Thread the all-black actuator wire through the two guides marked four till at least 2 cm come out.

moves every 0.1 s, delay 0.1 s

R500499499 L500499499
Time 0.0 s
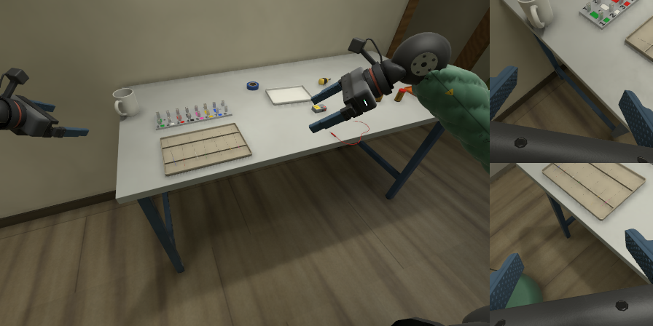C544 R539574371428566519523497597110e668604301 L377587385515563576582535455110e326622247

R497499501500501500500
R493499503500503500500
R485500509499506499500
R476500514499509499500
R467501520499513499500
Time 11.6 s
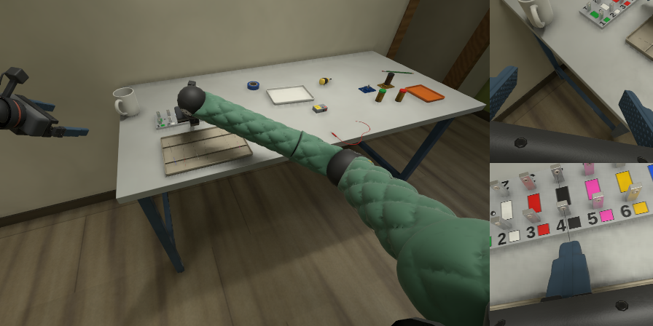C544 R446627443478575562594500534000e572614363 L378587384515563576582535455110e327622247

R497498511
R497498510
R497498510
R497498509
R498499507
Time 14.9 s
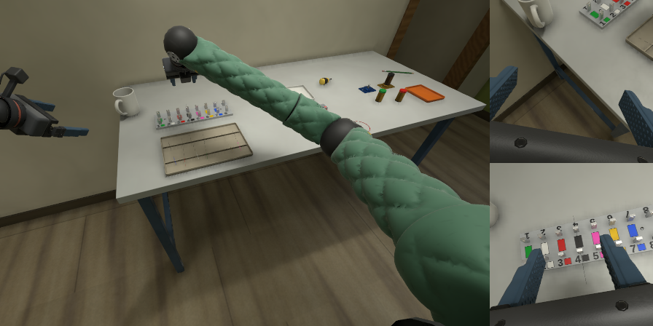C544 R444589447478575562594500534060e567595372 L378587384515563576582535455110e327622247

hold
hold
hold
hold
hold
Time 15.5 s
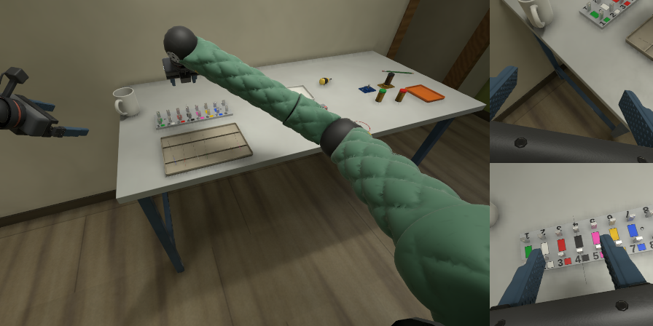C544 R444589447478575562594500534060e567595372 L378587384515563576582535455110e327622247

done
